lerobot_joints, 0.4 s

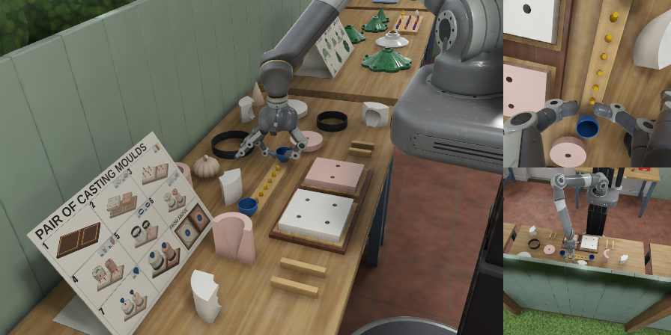R joints 53 72 45 105 -92 50 11, 539 -140 900, -1 0 -100, 96 26 -1, 23, tips 0 -26 158, 30 123 158, 0 20 159, -30 125 156. Torso joints 980. Base. Camera 1 896 1619, 44 -72 -54, -87 -49 -7
{"j1.pos": 53.5, "j2.pos": 71.8, "j3.pos": 44.9, "j4.pos": 105.5, "j5.pos": -92.5, "j6.pos": 50.3, "j7.pos": 11.2, "grip.pos": 15, "thumb_x.pos": 0.0, "thumb_y.pos": -26.1, "thumb_z.pos": 157.5, "index_x.pos": 30.3, "index_y.pos": 123.2, "index_z.pos": 158.1, "middle_x.pos": 0.0, "middle_y.pos": 19.9, "middle_z.pos": 159.1, "ring_x.pos": -30.3, "ring_y.pos": 125.1, "ring_z.pos": 156.5, "t1.pos": 979.9, "forward.pos": 0.0, "left.pos": 0.0, "turn_left.pos": 0.0}

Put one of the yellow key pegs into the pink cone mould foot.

{"j1.pos": 52.8, "j2.pos": 76.1, "j3.pos": 44.3, "j4.pos": 99.1, "j5.pos": -92.5, "j6.pos": 51.4, "j7.pos": 18.1, "grip.pos": 15, "thumb_x.pos": 0.0, "thumb_y.pos": -24.6, "thumb_z.pos": 157.8, "index_x.pos": 30.3, "index_y.pos": 124.3, "index_z.pos": 157.1, "middle_x.pos": 0.0, "middle_y.pos": 20.8, "middle_z.pos": 160.4, "ring_x.pos": -30.3, "ring_y.pos": 125.2, "ring_z.pos": 156.5, "t1.pos": 980.4, "forward.pos": 0.0, "left.pos": 0.0, "turn_left.pos": 0.0}
